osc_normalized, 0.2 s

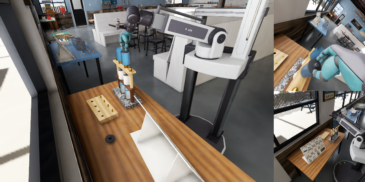R 450 -386 417, 1 -2 -100, -34 -94 2, 32, tips 15 24 122, 23 72 123, 7 71 123, -8 30 72, -18 31 64. Base. Camera 1076 343 683, -59 -60 -53, -69 72 -4

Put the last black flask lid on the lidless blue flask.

[0.034, 0.019, 0.113, -0.001, -0.002, 0.056, 0.31, 0.000, 0.000, 0.000, 0.000, -0.009, 0.000, 0.000, 0.000, 0.000, 0.001, 0.004, 0.011, -0.003, 0.003, 0.009, 0.000, 0.000, 0.000]
